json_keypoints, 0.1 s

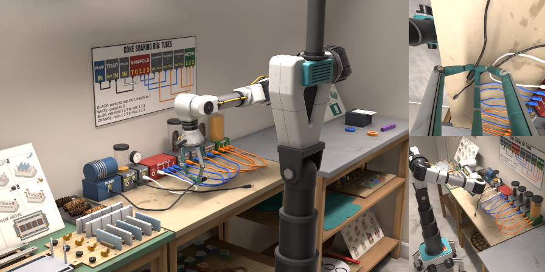R 446 -11 920, -5 -12 -99, 93 -37 0, 2, tips 0 -14 198, 1 1 199, -5 4 198. Base. Camera -891 1451 1634, 64 -72 -26, -75 -66 0
{"arm": {"points": [451.5, 3.2, 1039.1, 435.9, -6.9, 920.0, 456.0, -14.7, 920.0], "thumb": [0.0, -13.8, 198.4], "index": [0.6, 0.7, 198.9], "middle": [-5.2, 4.3, 198.0]}, "base": [0.0, 0.0, 0.000]}

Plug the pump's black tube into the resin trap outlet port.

{"arm": {"points": [474.5, 30.8, 1042.4, 443.4, 16.1, 923.5, 504.3, 13.0, 923.5], "thumb": [0.0, 14.2, 186.9], "index": [-33.4, -18.8, 177.4], "middle": [26.8, -15.2, 179.5]}, "base": [-0.1, -0.1, 0.000]}
